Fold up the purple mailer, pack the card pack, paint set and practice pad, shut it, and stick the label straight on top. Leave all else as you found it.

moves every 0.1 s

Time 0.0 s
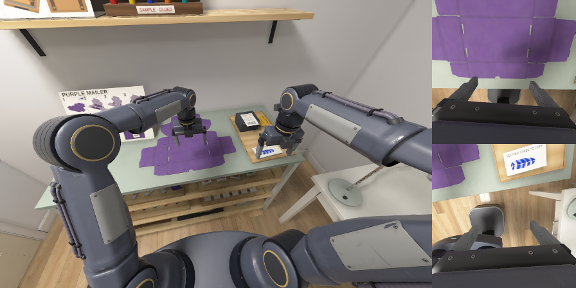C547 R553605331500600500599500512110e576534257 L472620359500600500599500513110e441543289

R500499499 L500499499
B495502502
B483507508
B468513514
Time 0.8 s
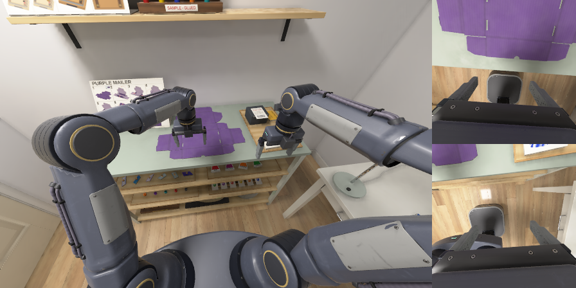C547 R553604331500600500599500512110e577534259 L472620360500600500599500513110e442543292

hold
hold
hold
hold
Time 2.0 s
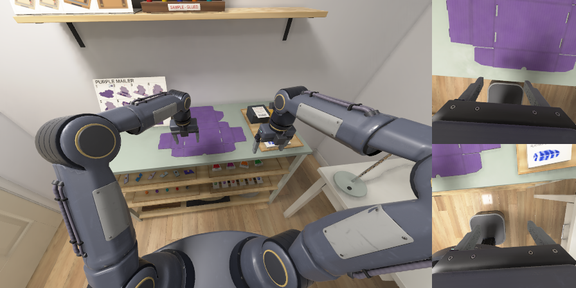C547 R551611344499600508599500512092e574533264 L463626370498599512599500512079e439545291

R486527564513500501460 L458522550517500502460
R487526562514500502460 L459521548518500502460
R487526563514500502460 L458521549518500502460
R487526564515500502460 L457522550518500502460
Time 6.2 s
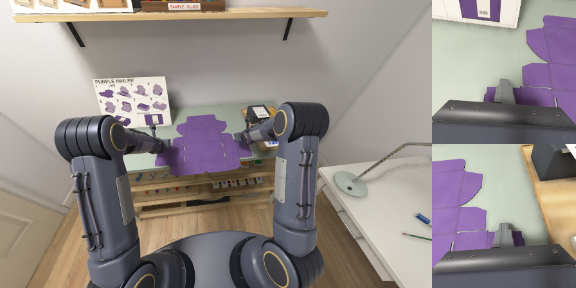C547 R536653403491574567599500513000e548551312 L425653388491574567599500513000e438550298

R504500468 L504500468
R504500476 L503500476
R502500486 L502500487
hold
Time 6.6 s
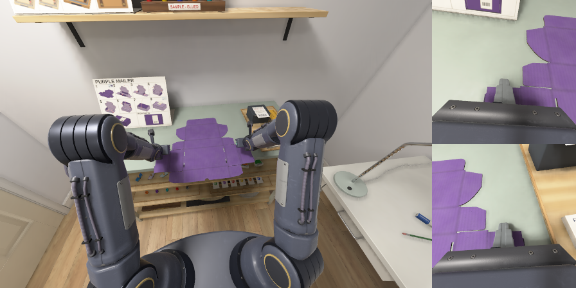C547 R538653393491574567599500513000e546547307 L426653378491574567599500513000e442546294

hold
L500500499
R500498498500500501500 L502498498499501500540
R497488490497501505500 L511487497495501499540
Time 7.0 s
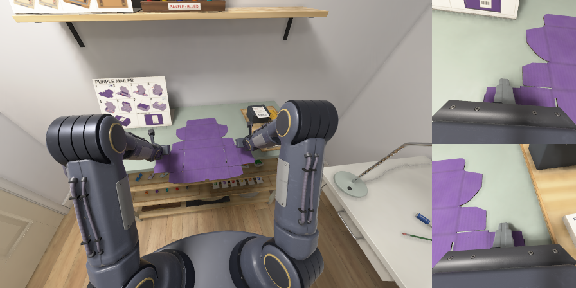C547 R538653392491574566599500513000e547546307 L426653378491575566599500513000e442546293

R494479480494502510500 L522477496489502499540
R490481465491503517500 L537477491483503499540
R488492453488504522500 L547487487477503498540
R487497451487504523500 L551494486476503498540
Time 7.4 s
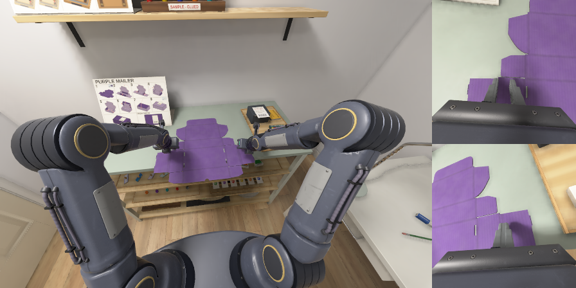C547 R534647377475579556596526506000e566543297 L442645375495589545600501509030e437543288

R486498454488503522500 L547497487477503498540
R485498454488503522500 L546500487479503498540e508512518
R486497455488504522500 L544504489481503498540
R486497455487504522500 L543509491482503499534
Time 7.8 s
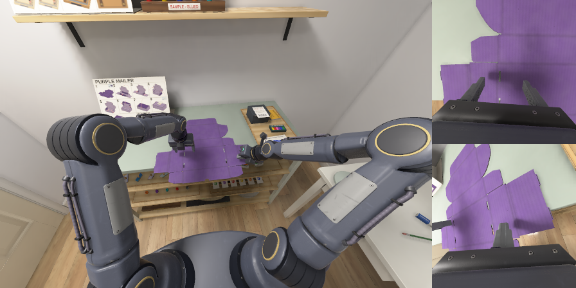C547 R528646359454577545584554494000e587547288 L461646370499598517600500505088e440547294

R486497454487503522500 L542514493484502499500
R485497451487503524500 L540519494486502499500
R484499450489504524500 L526519495490501499500
R483502450491503523500 L511516497
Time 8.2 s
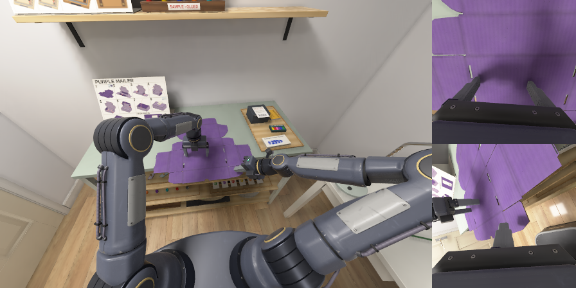C547 R522646339433565536562575479000e605557279 L474653368500600500600500502100e448556304

R481510454495502520500 L501512499
R480519461501501516500 L499511500
R479529476503500511500 L498512500
R479536492503500508500
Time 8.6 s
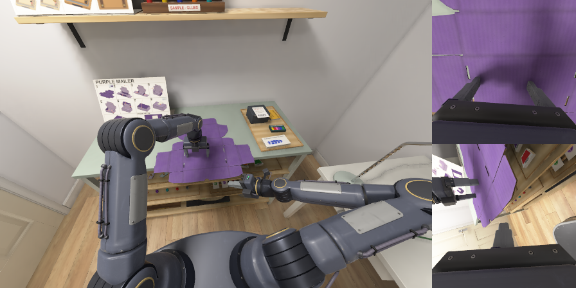C547 R514655327421550537545587479000e622584279 L474654369500600500600500502100e448557306

R478531513502499504500
R477519529
R483495526499500498500
R492471510498501496500
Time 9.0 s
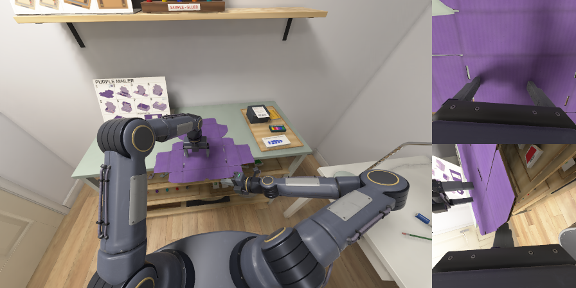C547 R507659335421548537544588480000e620597294 L474654369500600500600500503100e448557306

R498458504496503492500
R497459511494504488500 L499512499
R496466520493503486500
R495476524493501487500
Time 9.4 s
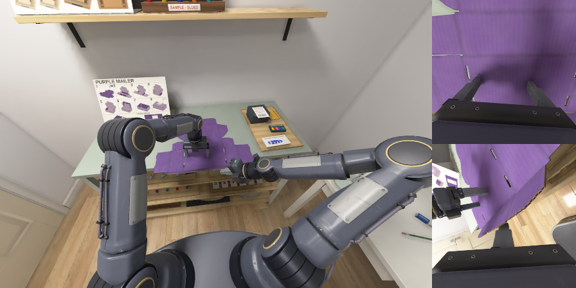C547 R506645340431564535556577470000e602561292 L474654369500600500600500503100e449557306

R495482527494500487500
R494487535495496487500e445465505
R494493541495491488500
R495504541496485489500
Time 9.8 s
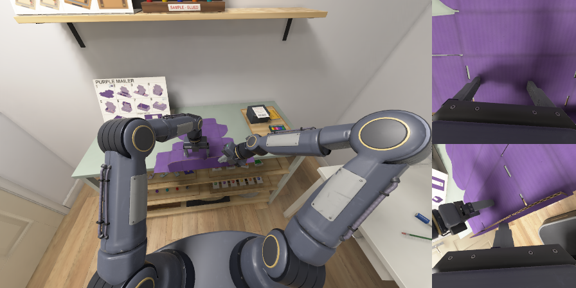C547 R504641354441578523572563470000e580546294 L475654369500600500600500503100e449557306

R496512536498482491500
R501507509500492497500
R505494478502508504500
R513491457503511507500
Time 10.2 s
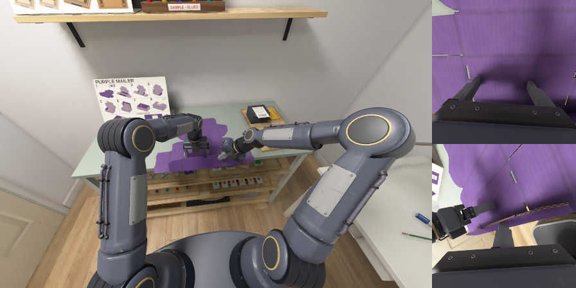C547 R504641354441578521574563474000e578547298 L475654369500600500600500503100e449557306

R521499453504505506500
R531509466510494503500
R537515481516486501500e539515480
R541517497518483501500e539522488
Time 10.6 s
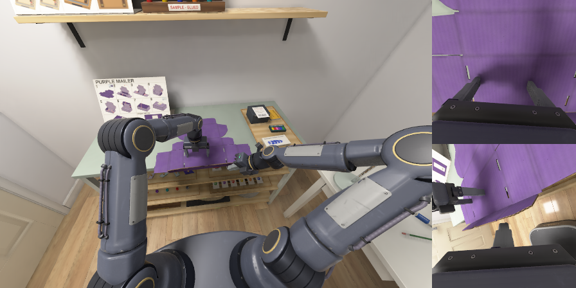C547 R517645342435571527572568492000e592548285 L475654369500600500600500503100e449557306

R538515510515484502500
R527509526506486500500
R515504540497488496500
R495502546491489492500
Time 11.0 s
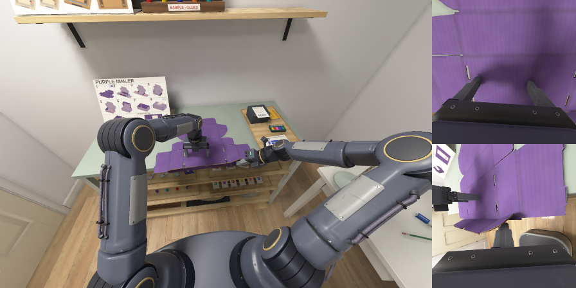C547 R527648354432571518573568510000e599556290 L474654369500600500600500503100e448557306

R479505542488489491500
R463506529485487491500
R454506514483486491500
R453505492485488492500
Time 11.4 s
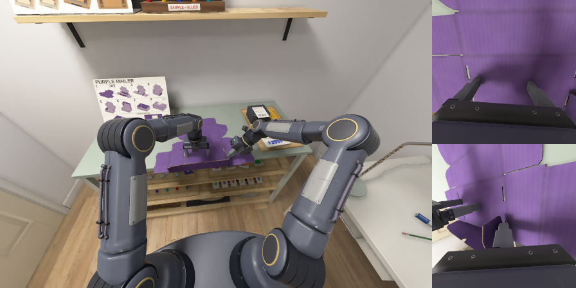C547 R512651364441580489579560510000e583561311 L474654369500600500600500503100e449557306

R456503475487490493500
R473501476492494496500
R488500488
hold
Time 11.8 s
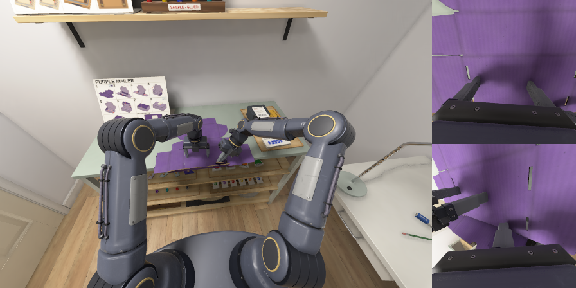C547 R503651356446581477581557510000e574562317 L475654369500600500600500503100e449557306

hold
hold
R501499500501501500500
R510498510505503499500
R522497523510506498500
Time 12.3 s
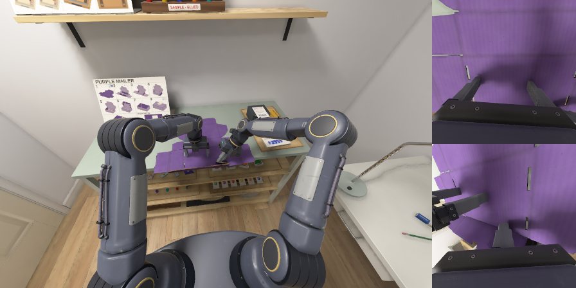C547 R504651358446582480582557510000e574561316 L475654369500600500600500503100e449557306

R532497523515509495500
R535496513519510490500
R534495502520509485500
R531495496520508482500
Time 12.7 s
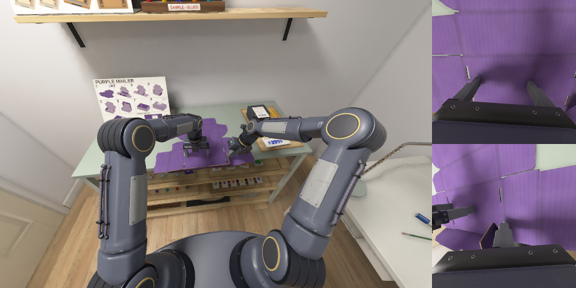C547 R517650364456589507589543512000e576552305 L475654369500600500600500503100e449557306

R520496496513506487500
R509497497506503494500
hold
hold
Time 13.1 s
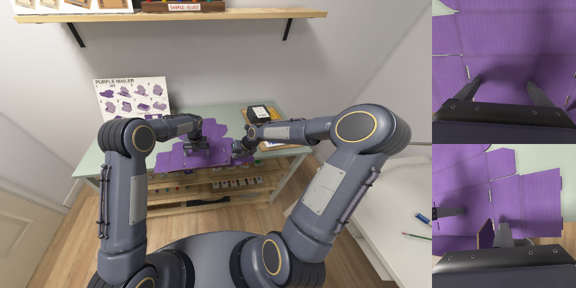C547 R523649363467592520594531511000e573545299 L475654369500600500600500503100e449557306

hold
hold
R499500500
R498500500
hold
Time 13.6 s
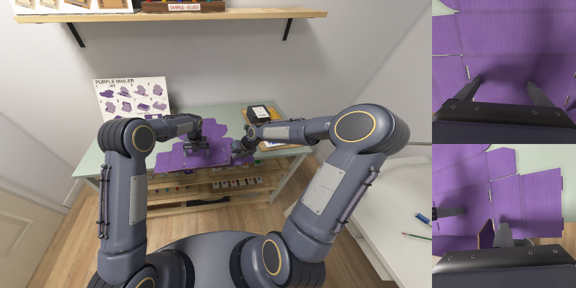C547 R523649363467592520594531512000e573546299 L475654369500600500600500503100e449557306

hold
hold
R505501495504500494500 L495491499500500498472
R509503491507501489500 L489471501501499494500
R511502487509501486500 L475460506502496483500
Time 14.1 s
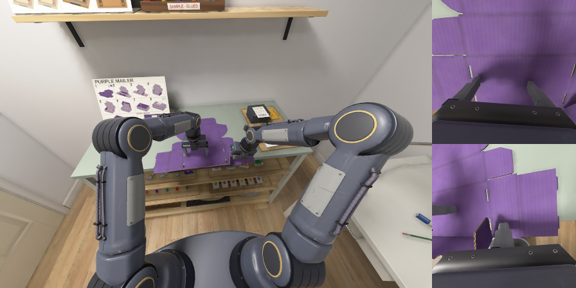C547 R524650361474593524596524512000e570543295 L473650369503600500600497504095e446555303

R511502487509501487500 L462463509503494474500
R506506492506501491500 L454469513503492469500
R502510497 L456471514503492469500
R501511499 L458476517504494467500
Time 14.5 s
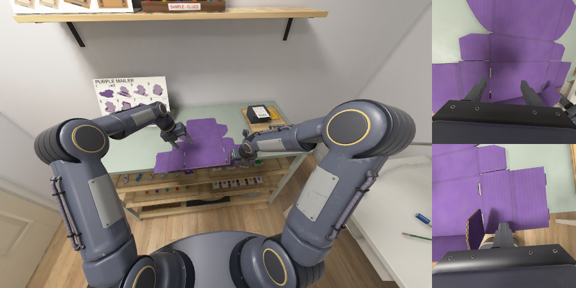C547 R528652358486594533599510513000e563539293 L457636374541591506590458513072e422555298

R501508500 L462482519505496465500
R500506500 L463487521506497464500
R500506500 L464492522507497463500
L467501523507497463500
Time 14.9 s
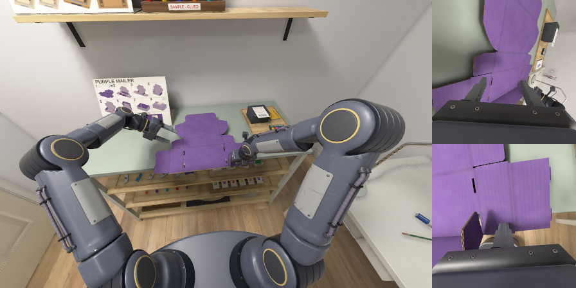C547 R528655358486594532599510513000e562540295 L442630382579560515559420511072e402570299

R500502500 L472512522507498464500
L483528517506498472500
L496538513504499480500
L523528509502499490500
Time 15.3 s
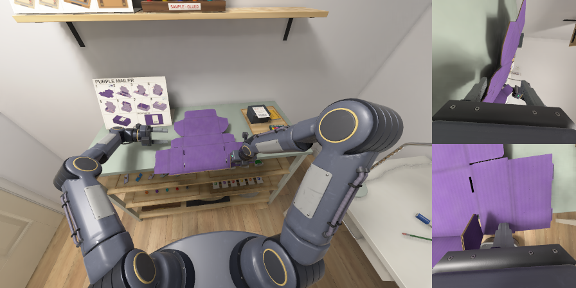C547 R528655358486594532599510513000e562540295 L433639390595522521522402505072e394599306

L546511508
L558500506
L555500506
L535500503500500500500
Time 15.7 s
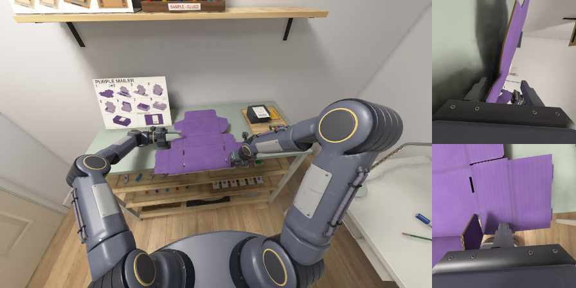C547 R528655358486594532599510513000e562540295 L453642393596519522519402504072e398598309

L515500501
L501500499
hold
R501498501500500501540
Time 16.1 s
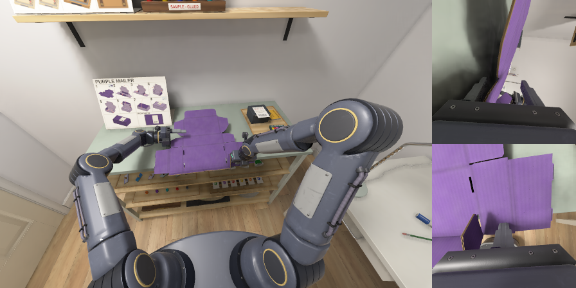C547 R528655358486594532599510513000e562540295 L457642394596519522518402504072e399598310

R506487508497499501540
R509476518493499501540
R505478533490499500540
R495487542489499498540e498522535
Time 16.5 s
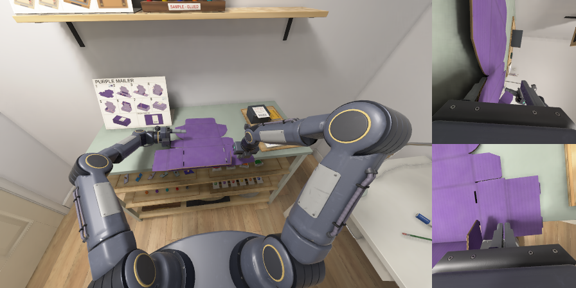C547 R530649363485595526598512513003e567543297 L456642394596519522518402504072e399598310

R479495538491499496540
R464498525493499494540
R450498511495499493540
R444499503497500493540
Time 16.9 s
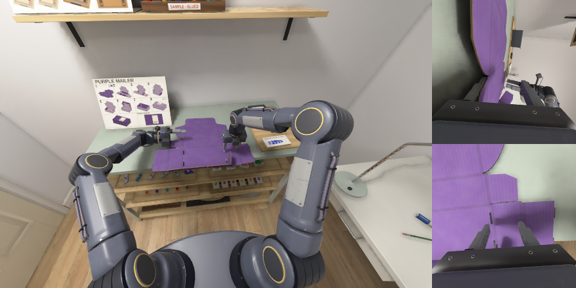C547 R520647377491599514599507513060e557550310 L456642393596519522519402504072e399598309

R442502497498500494532
R443505492499500496500
R443507487
R448509485500500499500
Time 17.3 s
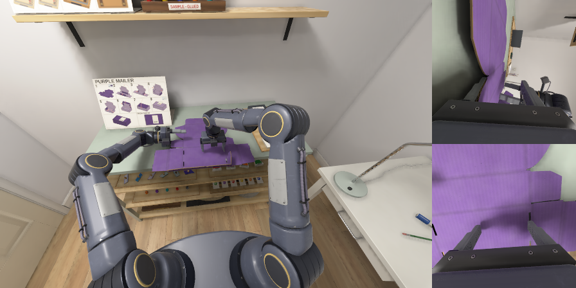C547 R493649375499599510599500513100e539554315 L457642393596519522518402504072e399598309

R465512488
R485515494
R498515498
R501515498
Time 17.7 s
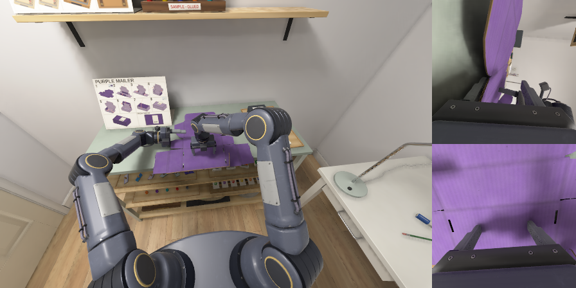C547 R484653372499599511599500513099e532557316 L456643394596519522519402504073e399598309

R501514498
hold
hold
L501498494511502506460
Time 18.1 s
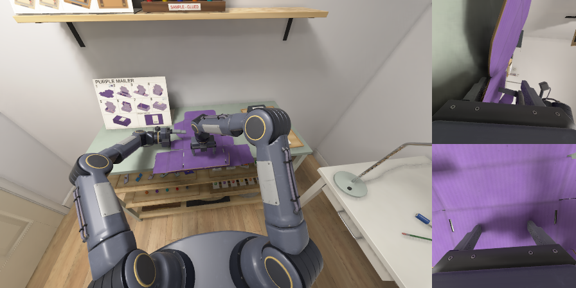C547 R483654372499599511599500513099e532557317 L456643394596519522519402504074e399599310

L500500488523504513460
L498501487528505518460
L497504490526505520500
L496503492524505521460
